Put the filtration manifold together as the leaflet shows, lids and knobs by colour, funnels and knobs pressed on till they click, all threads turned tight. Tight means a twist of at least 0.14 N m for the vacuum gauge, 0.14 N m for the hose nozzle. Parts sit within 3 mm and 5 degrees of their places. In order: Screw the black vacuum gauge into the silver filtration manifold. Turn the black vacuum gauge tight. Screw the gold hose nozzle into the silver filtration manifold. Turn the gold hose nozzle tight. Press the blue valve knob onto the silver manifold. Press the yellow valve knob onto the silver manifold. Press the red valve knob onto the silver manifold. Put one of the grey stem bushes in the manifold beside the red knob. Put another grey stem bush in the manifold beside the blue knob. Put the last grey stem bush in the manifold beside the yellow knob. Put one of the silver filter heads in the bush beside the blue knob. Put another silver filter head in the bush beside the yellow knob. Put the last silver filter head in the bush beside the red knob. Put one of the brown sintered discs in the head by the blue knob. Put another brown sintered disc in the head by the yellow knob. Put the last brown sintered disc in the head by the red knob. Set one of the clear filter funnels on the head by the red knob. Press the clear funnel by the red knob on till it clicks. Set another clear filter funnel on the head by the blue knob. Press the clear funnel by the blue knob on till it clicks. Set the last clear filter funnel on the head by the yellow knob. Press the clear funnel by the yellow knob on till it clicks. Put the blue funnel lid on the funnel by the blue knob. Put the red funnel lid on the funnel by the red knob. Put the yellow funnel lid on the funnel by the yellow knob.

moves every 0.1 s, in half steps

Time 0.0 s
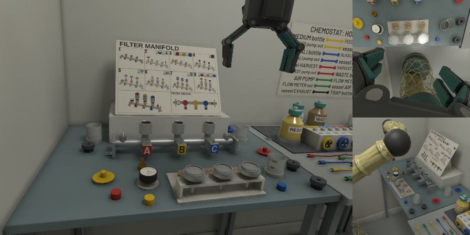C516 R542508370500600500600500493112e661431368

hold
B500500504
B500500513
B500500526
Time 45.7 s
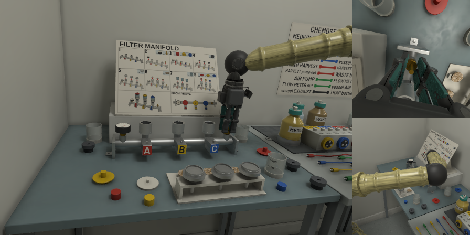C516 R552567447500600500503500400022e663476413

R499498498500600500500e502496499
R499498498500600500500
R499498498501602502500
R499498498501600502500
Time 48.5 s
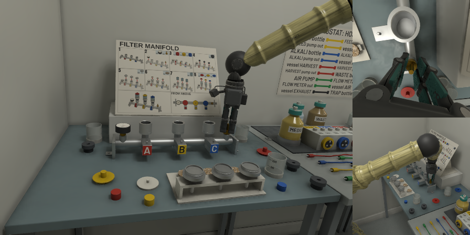C516 R552567447499600500522500598022e645444406

R496498495500526497500e398402453
R497496497502524499500e406422457
R497496497500526500500e411436459
R497496497502526499500e417448461
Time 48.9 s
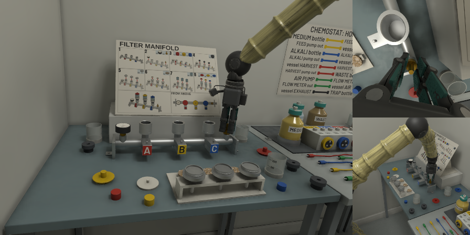C516 R552567447500600500541500591022e625427397

R497496497502524499500e424458463
R497496497500522500500e434468469
R497496497500514500500
hold
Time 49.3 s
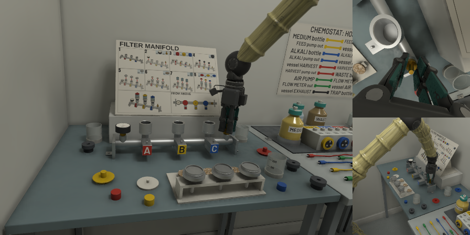C516 R552567447500600500553500585022e613421392

hold
R500498500500500500500
hold
hold
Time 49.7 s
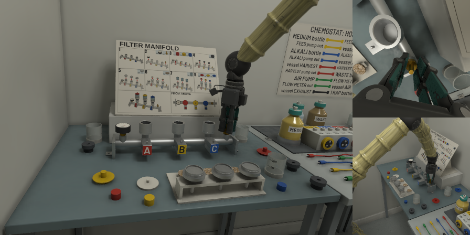C516 R552567447500600500553500585022e613421392

hold
R499498498500500500510
hold
hold
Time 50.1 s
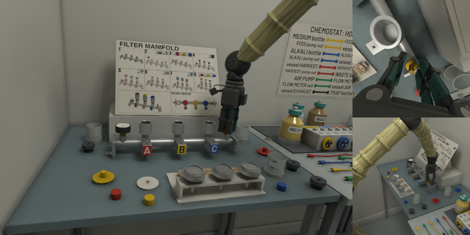C516 R552567447500600500553500585032e613421391

hold
R500500500500498500500
R500500500500484500500
R499500498502468499500
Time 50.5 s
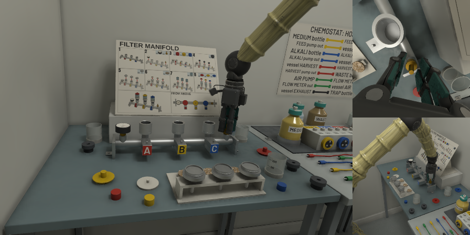C516 R552567447500600500546500589032e614421392

R499500498502438499500
R499500498500408500500
R500500500500396500500
R503500500500394500500
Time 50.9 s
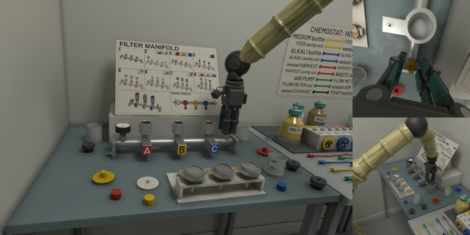C516 R552567447500600500479500598032e624426397

R499500498500392500500
R499500498500392500500
R500500500500392500500
R500500500500394500500e541536519
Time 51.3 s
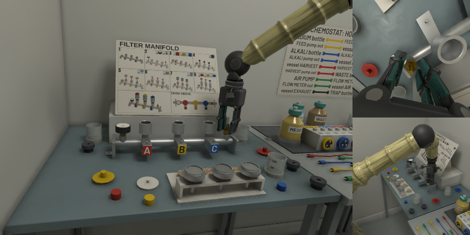C516 R552567447500600500414500551032e637436403

R499500498500394500500
R497500497500392500500
R500498500500392500500
R503500500500392500500
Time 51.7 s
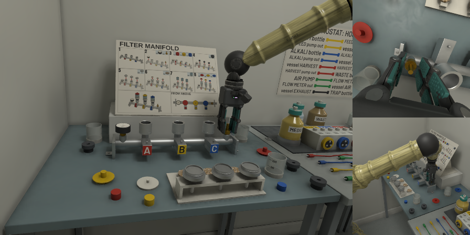C516 R552567447500600500404500472032e645444406

R500500500500392500500
R499500498500394500500
R499498498501396502500
R500500497500396500500
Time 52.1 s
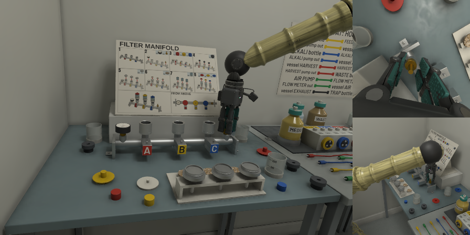C516 R552567447500600500453500412032e651451408

R500500500500396500500
R497500500500398500500
R499500498500398500500
R500500497500398500500
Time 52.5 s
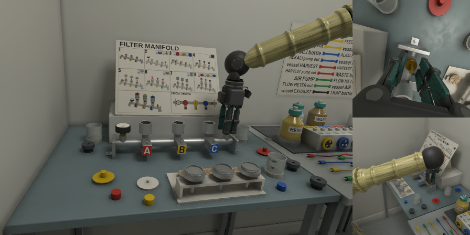C516 R552567447500600500529500404032e655457410

R500500500500398500500
R500498500500398500500
R500500500502398499500
R499500498500398500500
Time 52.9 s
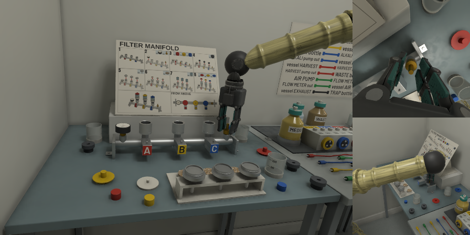C516 R552567447500600500588500452032e657462411

R499498498500396500500
R499500498500396500500
R499500498500398500500
R500498500500398500500
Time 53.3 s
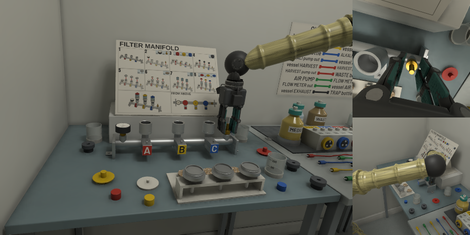C516 R552567447500600500596500528032e659466412

R500500500500398500500
R499500498500398500500
R499498498502408499500
R499498498502444499500
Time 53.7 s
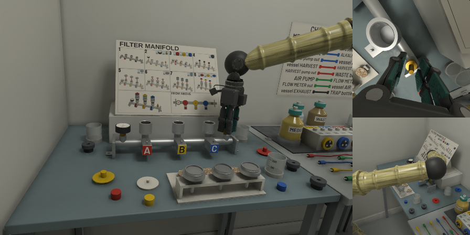C516 R552567447501600500555500583032e660469412

R499500498
hold
hold
R500498500500500500483
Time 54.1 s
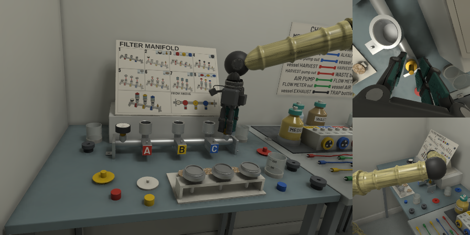C516 R552567447501600500553500585032e660469412

hold
hold
R499500498
R499500498500510500500
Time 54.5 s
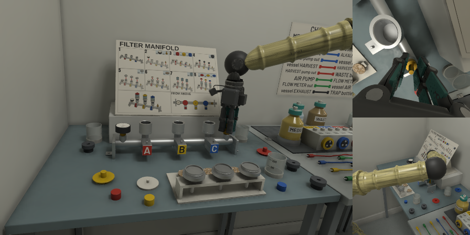C516 R552567447501600500553500585022e660469412

R499500498500548500491
R499500498500586500500
R499500498501600502500
R499500498500602503500
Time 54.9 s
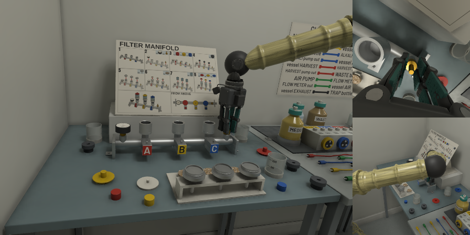C516 R552567447500600500593500538022e659467412

R499500498498602501500
R499500498498604501500
R499500498498604501500
R499498498500602500500
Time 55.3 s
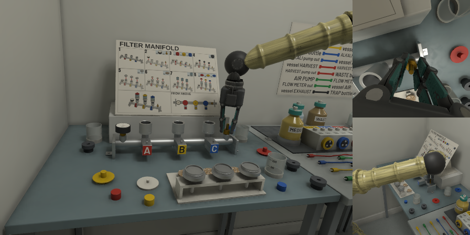C516 R552567447501600500592500461022e657463411

R499498498501602502500
R499498498501604502500
R499498498500604500500
R499498498501604502500
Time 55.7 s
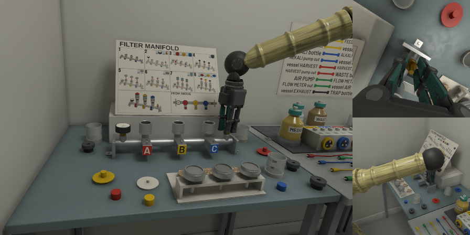C516 R552567447501600500538500407022e655459410

R499498498501602502500
R499498498500602500500
R499498498500604500500
R499498498501604502500
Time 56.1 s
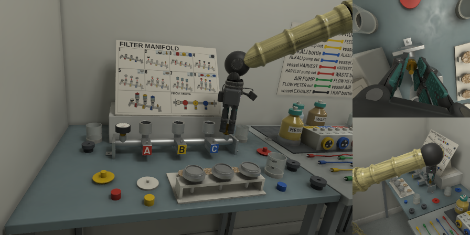C516 R552567447500600500461500408022e652454409

R499498498500602500500
R499498498500602500500
R499498498500604500500
R499498498500604500500e474464487
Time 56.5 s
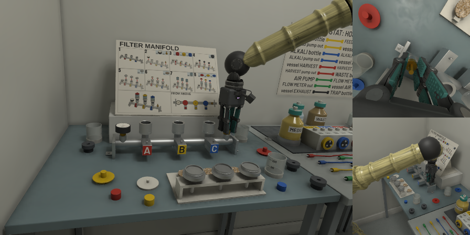C516 R552567447500600500408500462022e648448407

R499498498500602500500
R499498498500602500500
R499498498500604500500
R499498498500604500500
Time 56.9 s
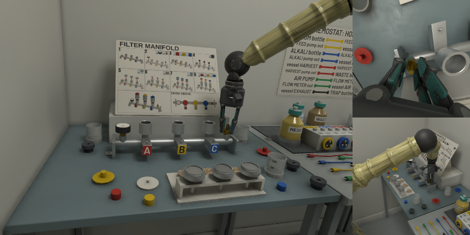C516 R552567447500600500408500538022e641440404

R499498498500602500500
R499498498500602500500e454458478
R499498498500604500500
R499498498500604500500
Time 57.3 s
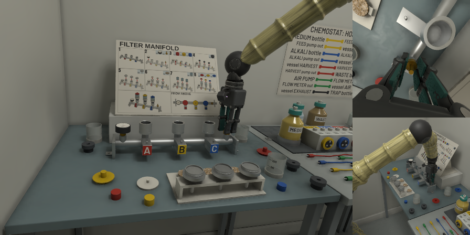C516 R552567447500600500462500592022e632432400

R499498498500602500500
R499498498500602500500
R499496498500604500500
R499496498500592500500e432464467
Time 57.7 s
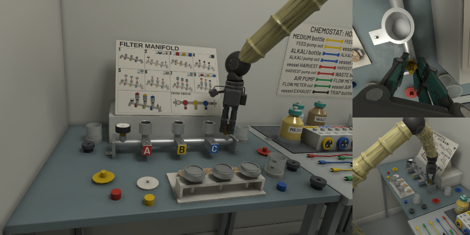C516 R552567447500600500537500593022e620424395

R499496498500554500500
hold
R499496498500502500500
hold
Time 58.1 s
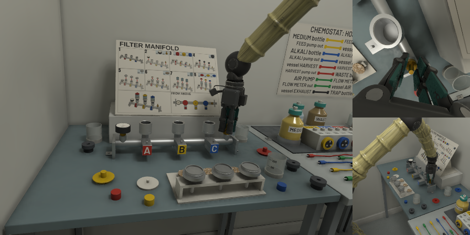C516 R552568447500600500551500586022e614421392

hold
R499496498500500500510
hold
hold
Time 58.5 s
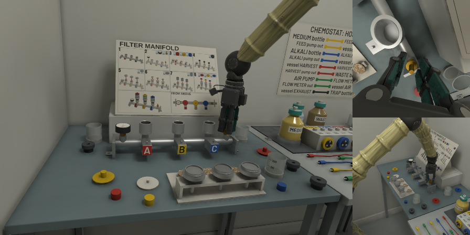C516 R552567447500600500552500586032e614421392

hold
R500500500500496500500
R500502500500482500500
R499502498500462500500
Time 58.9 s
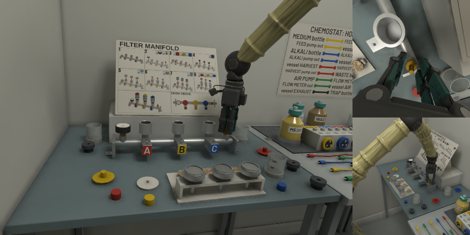C516 R552567447500600500543500590032e615422392

R499502498500432500500
R500500500502406499500
R502500499500394500500
R500500497500392500500
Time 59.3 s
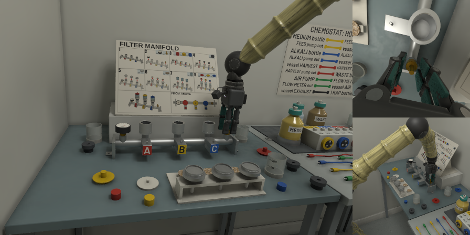C516 R552567447500600500474500596032e626428398

R500500500500394500500
R498500501500394500500
R500500500500392500500e542538520
R499500498500392500500
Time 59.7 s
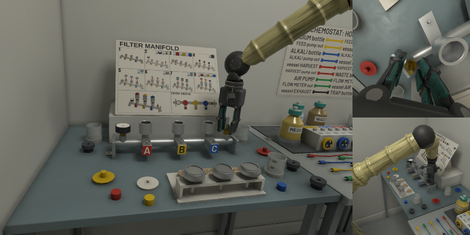C516 R552567447500600500412500547032e637436403

R500500497500394500500
R499500498500394500500
R500500500500392500500
R500500500500392500500
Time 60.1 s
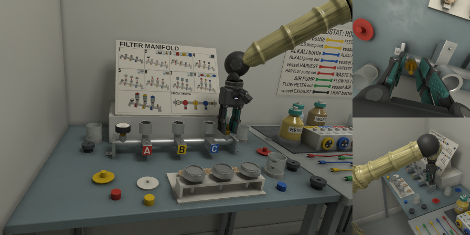C516 R552567447501600500405500467032e645445406

R499498498500394500500
R499500498500394500500
R499500498501394502500
R499500498500396500500
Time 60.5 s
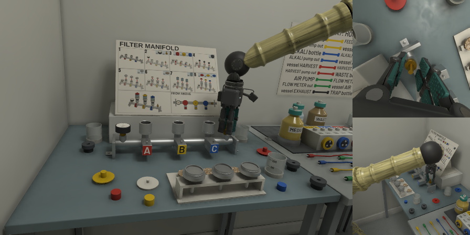C516 R552567447500600500458500409032e651452409

R500498500500398500500
R500500500500398500500
R499500498500398500500
R500500500500398500500
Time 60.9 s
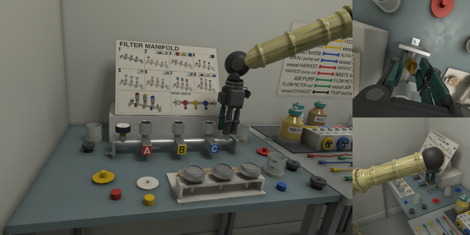C516 R552567447500600500534500406032e655458410

R499500498500398500500
R499498498500398500500
R502500499502398499500
R500500500502398499500
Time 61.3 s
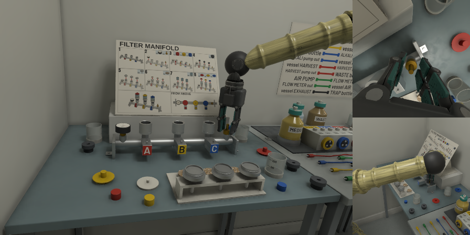C516 R552567447500600500590500456032e657462411

R499500498500398500500
R499498498500398500500
R500500500500398500500
R499498498500398500500
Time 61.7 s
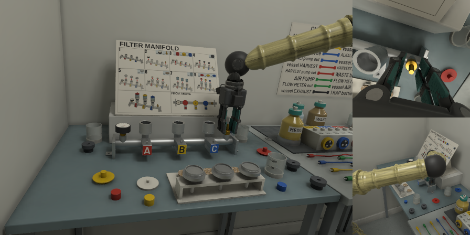C516 R552567447500600500595500532032e659466412

R499500498502398499500
R499500498502398499500
R500500500500414500500
R500498500500454500500
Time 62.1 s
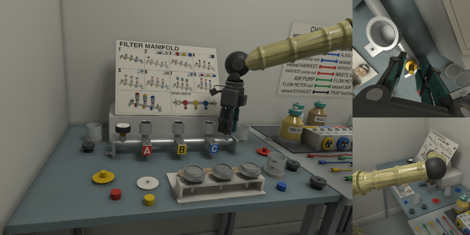C516 R552568447500600500554500584032e660469412

R499498498500486500500
hold
hold
R500500500500500500483
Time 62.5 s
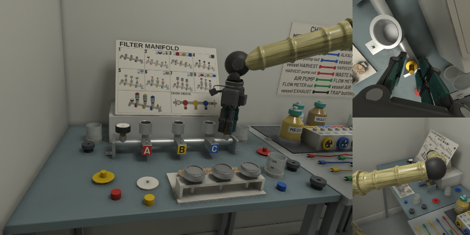C516 R552567447500600500552500585032e661469412

hold
hold
hold
R499498498500516500500
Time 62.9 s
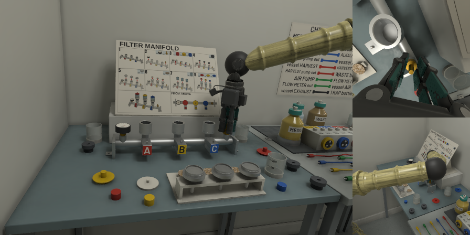C516 R552568447500600500554500584022e661469412

R499498498500556500491
R499498498500588500500
R499498498500598500500
R499498498500600500500
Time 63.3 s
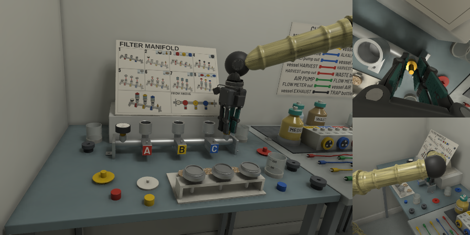C516 R552568447500600500593500535022e659467412

R499498498500600500500
R499498498498600501500
R499498498498600501500
R499498498500600500500
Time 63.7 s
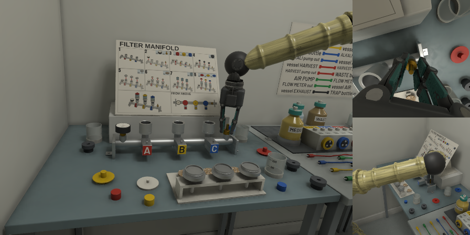C516 R552568447500600500592500461022e658463411

R499498498500602500500
R499498498500606500500
R499498498500606500500
R499498498501604502500
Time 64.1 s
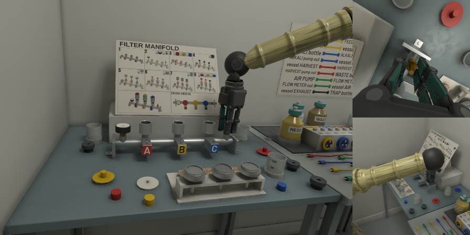C516 R552568447500600500537500407022e655459410

R499498498501606502500
R499498498500606500500
R499498498500604500500
R499498498501606502500
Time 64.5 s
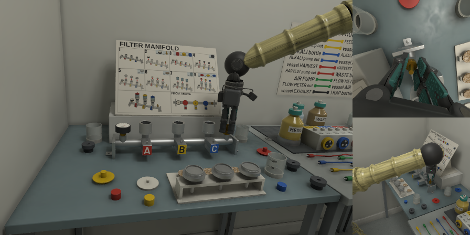C516 R552568447500600500459500409022e652454409

R499498498500606500500
R499498498500606500500
R499498498500604500500
R499498498500604500500
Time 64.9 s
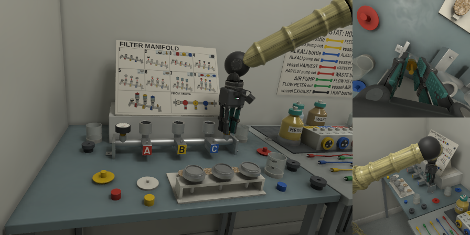C516 R552568447500600500406500465022e647448407

R499498498500606500500
R499498498500606500500
R499498498501606502500
R499498498501604502500e462458482
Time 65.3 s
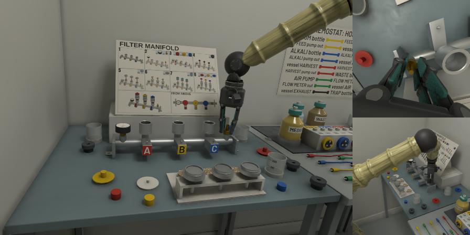C516 R552568447500600500410500544022e641440404

R499498498500604500500
R499498498500606500500
R499498498500606500500
R499496498500602500500
